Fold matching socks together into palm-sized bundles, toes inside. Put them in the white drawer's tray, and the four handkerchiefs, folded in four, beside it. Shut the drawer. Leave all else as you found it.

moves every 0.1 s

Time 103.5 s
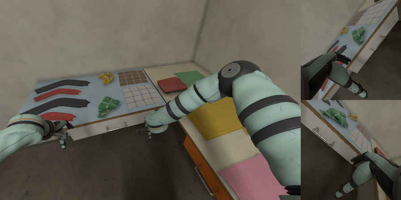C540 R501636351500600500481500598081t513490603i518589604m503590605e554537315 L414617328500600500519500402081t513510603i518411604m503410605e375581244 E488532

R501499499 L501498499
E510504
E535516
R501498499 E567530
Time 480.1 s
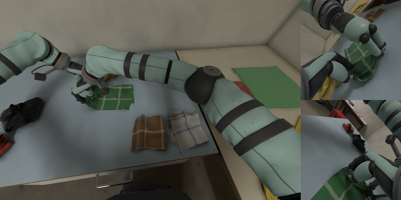C555 R442599319498600500401498487000t513537602i517549605m504548604e534554299 L439599339503600500401503487000t512463602i517452604m504452604e387554271 E495538

R508477500 L508477500
R510475500 L509475500
R511473500 L511474500
R511473500 L511473500
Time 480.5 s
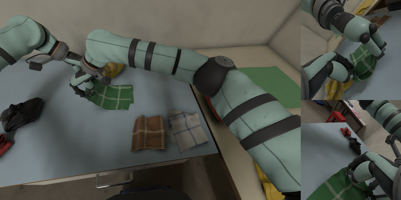C555 R446589319498600500401498487000t513537602i517549605m504548604e538549301 L443589340503600500401503487000t512463602i517452604m504452604e388549273 E495538

R511472500 L511471500
R511472499e507484502 L511471499
R510472499e506483501 L510472499
R509472499 L508472499
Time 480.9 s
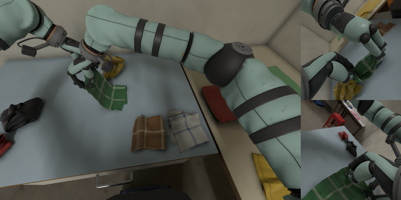C555 R450577320498600500401498487000t513537602i517549605m504548604e542541302 L447577340502600500401502487000t512463602i517452604m504452604e390544275 E495538

R507471498 L507471498
R506470496 L507470496
R506469494 L506469494
R506471493 L505471493
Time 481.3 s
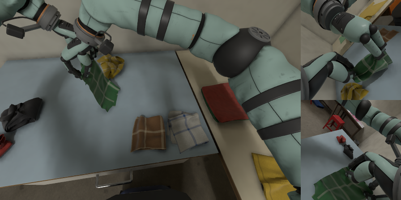C555 R452564318498600499401498487000t513537602i517549605m504548604e544534301 L449564339503600500401503487000t512463602i517452604m504452604e391538276 E495538

R505474492 L505474492
R503478491 L503479491
R502484489 L501484489
R500488486 L499488486
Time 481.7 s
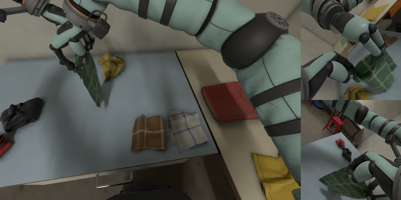C555 R453555315498600500401498487000t513537602i517549605m504548604e545529301 L450556335502600500401503487000t512463602i517452604m504452604e391533274 E495538

R498490481 L498489481e492492491
R497490478 L498489478
R497491476 L497490476m500509496
R497492475 L496493475
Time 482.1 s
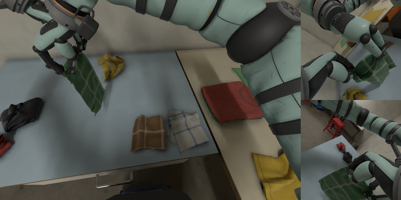C555 R452552306498600500401498487000t513537602i517549605m504548604e545525300 L449551326503600501401503487000t512463602i517452604m504452604e385530268 E495538

R497494475e500490497 L496495475
R497496476e497493498 L497495476
R497496477e498495498 L497497477
R498499478e497498499 L498499478
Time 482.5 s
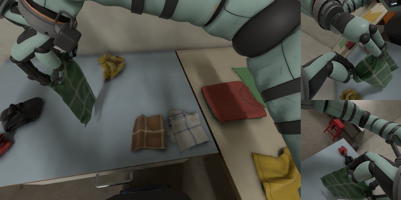C555 R450550296498600500401498487000t513537602i517549605m504548604e545521299 L446550316503600501401503487000t512463602i517452604m503452604e380528260 E495538

R498499477e497496498 L498499478
R498500476e495496498 L498500477
R498499476 L497499476
R498500477 L497500476
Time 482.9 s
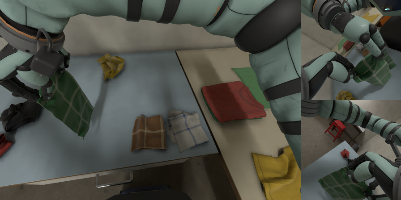C555 R448550286498600500401498487000t513537602i517549605m504548604e544518298 L445550306503600501401503487000t512463602i517452604m503452604e375527252 E495538

R498499478 L498499478
R499500480 L499500480
R499500482 L499500483
R499500486 L499500486
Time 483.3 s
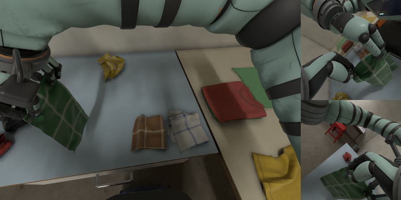C555 R447551277498600499401498487000t513537602i517549605m504548604e542516297 L444551298503600501401503487000t512463602i517452604m503452604e372526245 E495538

R500500491 L500499490
R501499494 L500499494
hold
hold
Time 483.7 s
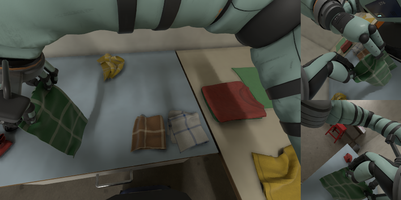C555 R447551275498600499401498487000t513537602i517549605m504548604e541515296 L443551295503600500401503487000t512463602i517452604m503452604e372526242 E495538

hold
hold
hold
hold
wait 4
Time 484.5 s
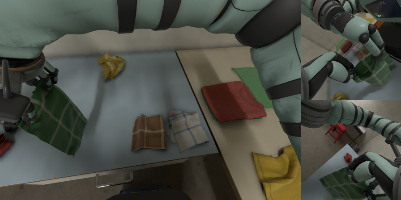C555 R447551275498600499401498487000t513537602i517549605m504548604e541515296 L443551295503600500401503487000t512463602i517452604m503452604e372526242 E495538

R501504500 L502504500
R501511501 L502511501
R501516502 L501516502
R502518502 L501518502
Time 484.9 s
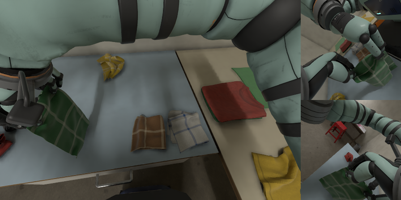C555 R447556276498600499401498487000t513537602i517549605m504548604e541518297 L443556296503600500401503487000t512463602i517452604m503452604e371527242 E495538

R505515502 L505515502
R509511501 L510511501
R515509501 L515508501
R518509501 L517507501
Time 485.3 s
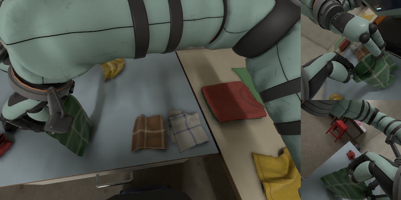C555 R450562277498600499401498487000t513537602i517549605m504548604e545522299 L447562297503600500401503487000t512463602i517452604m503452604e372530246 E495538

R517509501 L517508501
R516509501 L516510501e504505513
R515509501 L515510501e505504513
R514510501 L514509500
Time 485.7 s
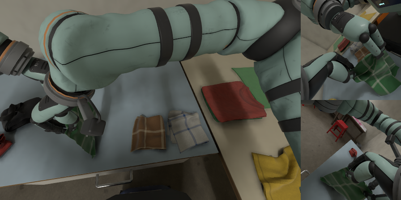C555 R457567277498600499401498487000t513537602i517549605m504548604e551524301 L454567298502600500401502487000t512463602i517452604m503452604e374531251 E495538

R514511500 L514510500
R514510501 L514511501
R513510501 L513510501
R513511501 L513510501
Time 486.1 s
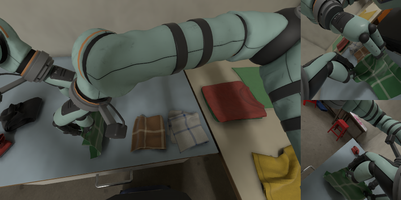C555 R462572278498600499401498487000t513537602i517549605m504548604e557528302 L459572298502600500401502487000t512463602i517452604m503452604e376534256 E495538

R513513500 L514512500
R514514501 L513514500
R514515501 L514515501
R514516501 L514516501
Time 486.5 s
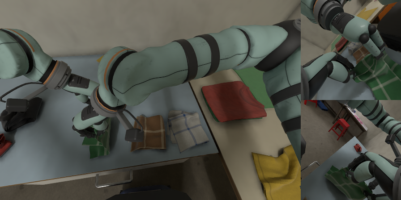C555 R468579279498600499401498487000t513537602i517549605m504548604e562533302 L465579299503600500401503487000t512463602i517452604m503452604e378538261 E495538

R513516500 L513516501
R512515500 L512514501
R509510500 L509510500
R506506500 L506506499
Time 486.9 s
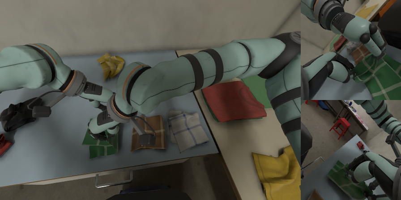C555 R473586279498600499401498487000t513537602i517549605m504548604e567537302 L470586300503600500401503487000t512463602i517452604m503452604e381542265 E495538

R503503499 L503502499
hold
hold
hold
hold
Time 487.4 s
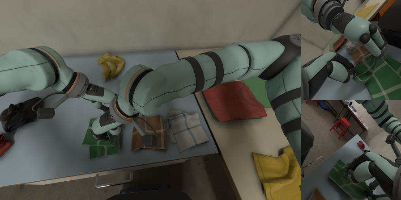C555 R473587279498600499401498487000t513537602i517549605m504548604e568538302 L470587300503600500401503487000t512463602i517452604m503452604e381543266 E495538

R503501499 L503502499
R506505499 L506505499
R506508500 L507507499
R505509499 L505509499
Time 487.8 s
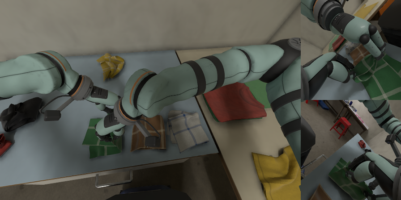C555 R475590280498600499401498487000t513537602i517549605m504548604e569540302 L472590300503600500401503487000t512463602i517452604m503452604e382544267 E495538

R501509498500499500500 L500509498
R495508497 L495508497500499500500
R492507496500499500500 L491507497
R491506496501499500500 L489506496500499500500
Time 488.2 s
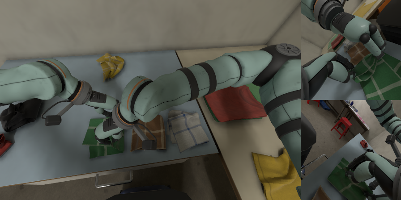C555 R473594279498600499401498485000t513537602i517549605m504548604e567543303 L469594299503600500401503486000t512463602i517452604m503452604e381546265 E495538

R490506496501499500500 L490507496500499501500
R491507496500499500500 L491507496500499501500
R492507496500499501500 L491506496500499500500
R491506496 L491505497
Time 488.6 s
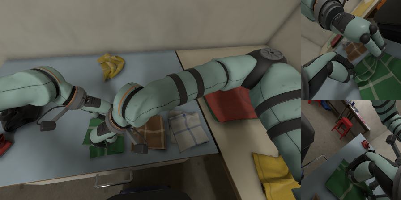C555 R469597277498600500401498484000t513537602i517549605m504548604e562546303 L465597298503600500401503484000t512463602i517453604m503452604e378547261 E495538

R492506497500499500500 L491506497500499500500
R493506497 L492507496
R494506496 L493507496500499501500
R494507496500499501500 L493506497
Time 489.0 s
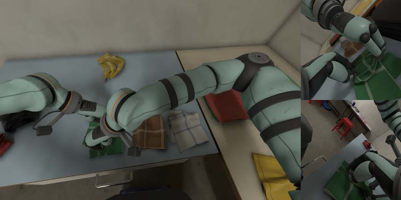C555 R465601276498600499402498483000t513537602i517549605m504548604e558549303 L461601297502600500402502483000t512463602i517453604m503452604e375548257 E495538

R495506498 L494506497500499500500
R495506498501499500500 L495506498
R496506498 L495506498
R496505498 L496505498
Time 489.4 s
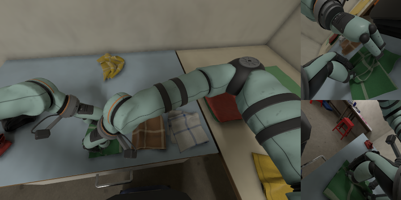C555 R463604276498600500402498481000t513537602i517549605m504548604e555552303 L458604296503600500402503482000t512463602i517453604m503452604e374549255 E495538

R497504498 L498504499
R499503499 L499502499
R500501499 L500500499
L500499499
hold
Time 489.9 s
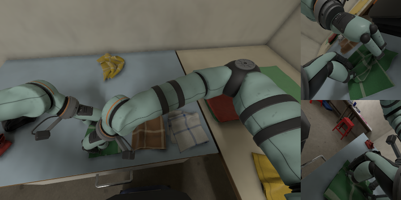C555 R461606276498600500402498481000t513537602i517549605m504548604e554553303 L457606296503600500402502482000t512463602i517453604m503452604e374549254 E495538

hold
R501501499 L501501499
R501502499 L501502499
R501501499 L501501499
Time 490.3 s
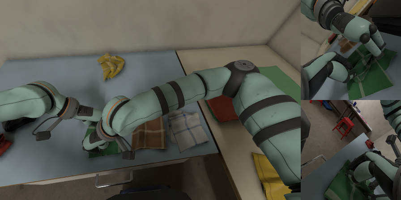C555 R462607276498600500402498482000t513537602i517549605m504548604e554554303 L457607296503600500402502482000t512463602i517452604m503452604e374550254 E495538

hold
hold
R500499499t503522488i499481491m500492496 L500499499t504477488i499517492m501508496
R499499499t502518491i499483493m500493497 L499499499t504481491i499514494m501506497
R498499498t501512495i499488495m500495498 L499499499t503487494i499510496m501504498
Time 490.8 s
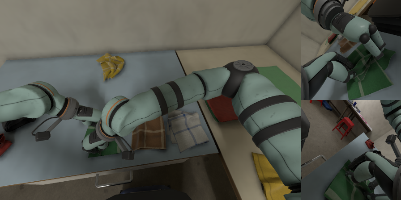C555 R461607276498600500402498482000t513537602i517549605m503547604e554554303 L457607296503600500402502482000t512463602i518452604m504452604e373550254 E495538

R498499498t501500500i500496499m500501500 L498499499t501499500i498502499m500501500
R499499499t500490502i501504500m500506501 L498499499t501510502i501495501m500496501
R499499499i501503500m500504501 L499499499i501496501m500497501
R498499499t500485502i501508500m500508501 L499498499t500515502i501491501m500492501
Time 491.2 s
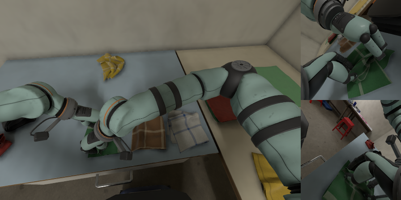C555 R460607276498600500402498481009t513530603i517551605m503552605e553554303 L456607296503600500402503482008t513470604i518449605m504449605e373550253 E495538

R498499499t500489502i501504500m500503500 L498499499t500511502i501495501m500495501
R499500499t500485501i500506500m500506500 L498499499t500515500i500492500m500492500
R499500499t500489501i500502500m500502500 L498499499t500510500i500499500m500498500
R499500499t500485500i500506500m500506500 L499500499t499515500i499495500m500494500
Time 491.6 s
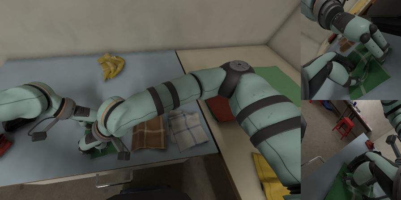C555 R459607276498600500402498481025t513519604i518557605m503557605e551554303 L454607296502600500402502482025t514481604i518443605m504442605e372549252 E495538

R499500499t500489500i500503500m500503500 L499500499t499509500i500498500m500498500
R499500499t500487500i500506500m500506500 L498500499t499513500i500494500m500494500
R499500499 L498500499
Rt501493500 Lt498511500i500496500
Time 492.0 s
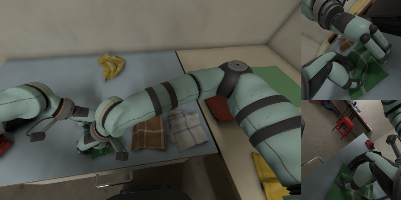C555 R458607276498600500402498481042t512509604i518563605m503562605e550554303 L454607296502600500402502482037t514487604i518438605m504438605e372549251 E495538

Rt501497500m500502500 Lt498508500
R501500499t501505500i500498500m500498500 Lm500498500
Rt501512499i500495499m500496499 Lt497505500
Rt501507501i500500501m500501500 Lt499499501i500503500m500501500
R501496499t501507500i500497500m500498500 L500495500t499492500i500505499m500503500
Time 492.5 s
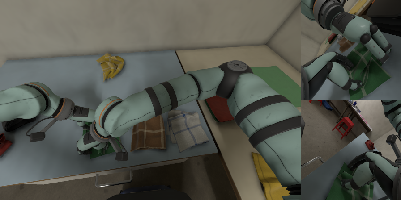C555 R458607275498600500402498481033t512515604i518560605m503561605e550554303 L454607295502600500402502482040t513489604i518437605m504437605e372549251 E495538

R501490499t501509499i500494499m500497499 L500489500t500486499i500508498m500505499
R501485499t501507499i500494499m500495499 L501485499t500487498i500507498
R502482499t500497500i500504500m500503500 L501483498t500501500i500496500m500498500
R504482500t500494501 L498485499501500498500i500493502
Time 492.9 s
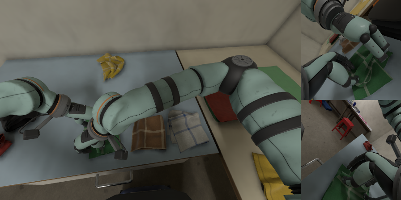C555 R458601275498600500402498481024t513521603i518557604m503558604e551550303 L453601295502600500402502482022t513477603i518444604m504441604e372546250 E495538

R508483501i500507501 L495488499501500496500t500506502i500494502m500497501
R512484502 L491490499501500494500
R516485503 L488490500501499493500i500501500
R517487503 L487491499501500494500t500499500m500501500
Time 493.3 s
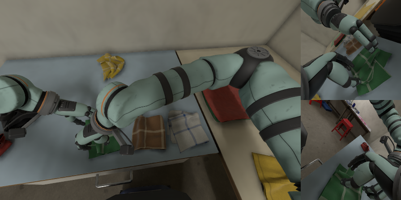C555 R463595277498600500402498482036t513515604i518564605m503563605e556545303 L450597296511599502402511481033t513483605i518438606m504438605e369543244 E495538

R516488503 L488493499501500494500i500501500m500502500
R514491502 L490495499501500494500i500501500
R510493502 L492496499501500495500
R506496501 L496497500501500497500t500499500
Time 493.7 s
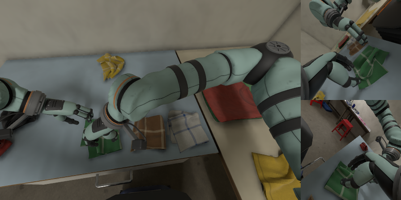C555 R468591278498600500402498482036t513515604i518564605m503563605e562542303 L445595296520598503404520482031t513483605i518439606m504439605e367541238 E495538

hold
hold
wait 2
L501498498
L502499498
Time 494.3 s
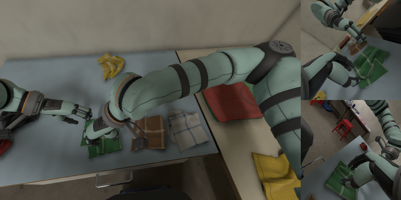C555 R469591278498600500402498482036t513515604i518564605m503563605e563542303 L445595296520598504404521482030t513482605i518439606m504439605e367541238 E495538

hold
hold
R501496503502501501500t500501500i500499500m500499500 L496494500498496500500
R502493508504502501500m500501500 L491490501496492500500
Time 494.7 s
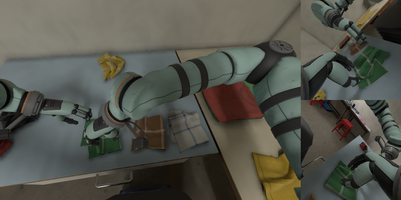C555 R469590279498600501402498482036t513515604i518564605m503563605e563542303 L444594296521598503404521479030t513482605i518439606m504439605e367540237 E495538

R503490514506502501500t500505500i500497500m500499500 L486485502495490501500
R504488520507503501500t500502500i500498500m500498500 L481480503494488501500
R504488524507503501500t500503500i500497500m500499500 L479478503494487501500
R503489525507503501500t500507499i500494499m500497500 L480478504494487501500
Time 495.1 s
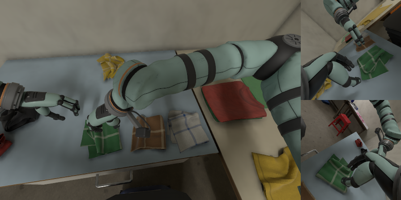C555 R470586288497599511401498486031t513518604i518561605m503562605e566538303 L436587297519598498410517461030t513482605i518439606m504439605e367533231 E495538

R502493524508503501500t500501500i500499500m500500501 L484481504493488500500
R500497523509502501500t500504499i500497499m500498500 L488484505493489498500
R497498523510501501500t500497500i500502500 L490485505493489497500
R495499523510501501500t500498500i500501500m500499499 L491485505493489497500
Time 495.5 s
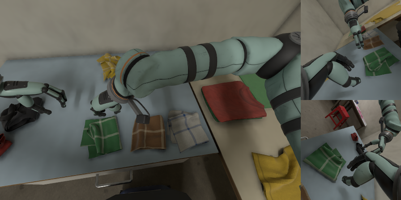C555 R470585299496597523401499489025t513522604i518558605m503560605e567537303 L430580300523597491418514444030t513482605i518439606m504439605e368528228 E495538

R493500523510501501500t500498501m500499500 L492485505493489497500
R491500523510501501500i500500501m500498500 L493486506493489496500
R489500524511501501500t500503500i500498500m500499500 L494487506493489496500
R488500524511501501500t500502500i500498500m500499500 L494487506493489496500
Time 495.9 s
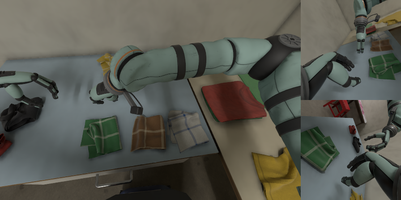C555 R465585311496592538401499490026t513520605i518559606m503559605e563539303 L426574302530594485430511429030t513482605i518439606m504439605e368527227 E495538

R488500523510501501500t500504499i500498499m500499500 L494488505493490496500
R487500522510501501500t500501500i500499500m500498500 L495489505494490497500
R488500522510501501500t500503500i500498500m500499500 L496489505494490497500
R490500521509501501500t500499500i500500501m500499500 L496490504494490496500
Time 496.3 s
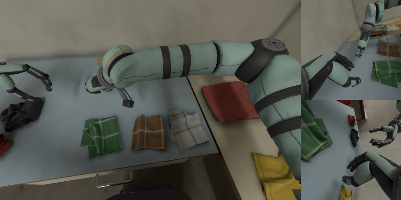C555 R460586322496586551400500491022t513523604i518557605m503557605e558541303 L424569305538590480443506418030t513482605i518439606m504439605e368526227 E495538

R491501520508501501500t500503500i500499500 L497492503495491496500
R492502520507500501500t500499500i500501500 L497492503495492496500i500501500
R492505520505500501500 L496493503496493496500
R492508521505501501500 L497493503497494496500t500499500m500501500
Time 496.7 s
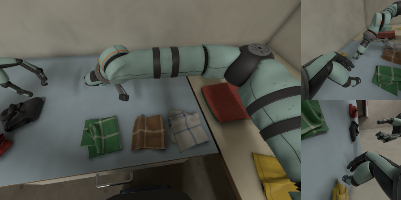C555 R455588332496581559400500492021t513523604i518557605m503557605e553544303 L422566307546586479454503411030t513482605i518440606m504439605e368526226 E495538

R492511521505501501500 L497493502497494495500
R492513521504500501500 L497494502497494495500t500498500i500501500m499500500
R493513520504500500500i500499500 L498494502497495496500t500499500m500501500
R494513518504501500500 L498495502498495496500
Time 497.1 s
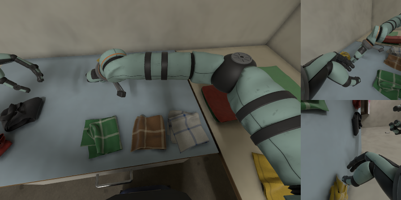C555 R452593342496577564400501493022t513522604i518557605m503557605e548549303 L421564308554581479462502408028t513481605i518441606m503440605e368526226 E495538

R494513516503501501500 L498495501498495496500
R495511513503500501500 L499496500498495496500
R497507508503500501500 L500497500498496497500
R499504505503500501500 L500497500498497498500
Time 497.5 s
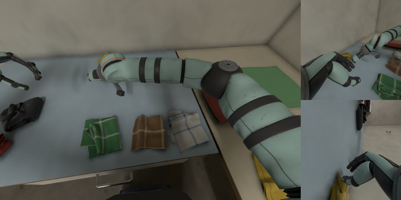C555 R449599349496574567400500493022t513522604i518556605m503557605e544553302 L420563309560577480468500405027t513481605i518441606m504441605e369525225 E495538

L501497500499498499500
hold
hold
hold
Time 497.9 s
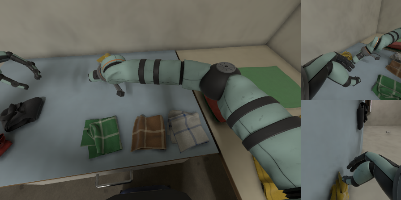C555 R449599349495573568400500493022t513522604i518556605m503557605e544554302 L420562310561577481470500405027t513481605i518441606m504441605e368525225 E495538

R501500501
R501502504
R500505507
R500507509
